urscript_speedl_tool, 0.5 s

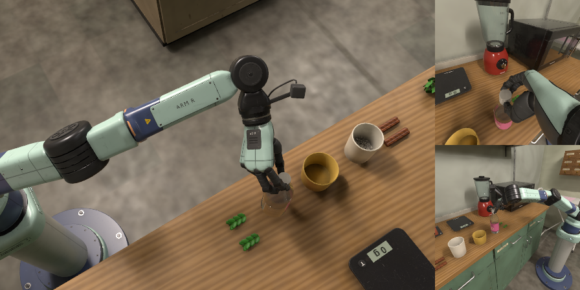R 136 838 324, 50 83 -26, -33 -9 -94, 17, tips 9 36 119, 29 68 126, 7 69 126, -10 43 56, -22 41 51. Camera 1019, 0 90 43, 100 0 0

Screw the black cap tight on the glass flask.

speedl(in_tool([0.018, 0.003, -0.025, 0.05, 0.01, -0.07]), a=5)
rq_move(247)
set_thumb([0.000, 0.000, 0.000])
set_index([0.000, 0.000, 0.000])
set_middle([0.000, 0.000, 0.000])
set_ring([0.000, 0.000, 0.000])
set_little([0.000, 0.000, 0.000])
